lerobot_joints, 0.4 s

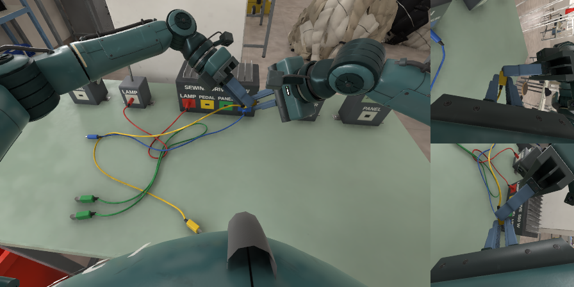R joints 74 42 -71 113 67 -57 -55, 508 -39 981, 47 56 -68, 61 36 71, 11. L joints 84 25 -83 70 133 -73 -10, 505 -12 979, -29 -74 -61, -61 -34 71, 16. Torso joints 348. Base. Head 7 48. Camera 107 10 1274, 66 8 -74, 12 -99 0
{"right_j1.pos": 74.4, "right_j2.pos": 42.2, "right_j3.pos": -71.3, "right_j4.pos": 113.4, "right_j5.pos": 66.8, "right_j6.pos": -57.5, "right_j7.pos": -54.9, "right_grip.pos": 10, "left_j1.pos": 83.9, "left_j2.pos": 24.5, "left_j3.pos": -82.8, "left_j4.pos": 70.0, "left_j5.pos": 132.9, "left_j6.pos": -73.0, "left_j7.pos": -9.5, "left_grip.pos": 14, "t1.pos": 347.9, "forward.pos": 0.0, "left.pos": 0.0, "turn_left.pos": 0.0, "pan.pos": 7.0, "tilt.pos": 48.1}

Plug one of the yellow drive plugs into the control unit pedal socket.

{"right_j1.pos": 74.4, "right_j2.pos": 42.3, "right_j3.pos": -71.3, "right_j4.pos": 113.1, "right_j5.pos": 67.6, "right_j6.pos": -57.2, "right_j7.pos": -56.0, "right_grip.pos": 27, "left_j1.pos": 84.0, "left_j2.pos": 24.4, "left_j3.pos": -82.8, "left_j4.pos": 69.8, "left_j5.pos": 132.8, "left_j6.pos": -73.1, "left_j7.pos": -9.5, "left_grip.pos": 0, "t1.pos": 347.9, "forward.pos": 0.0, "left.pos": 0.0, "turn_left.pos": 0.0, "pan.pos": 7.0, "tilt.pos": 48.1}
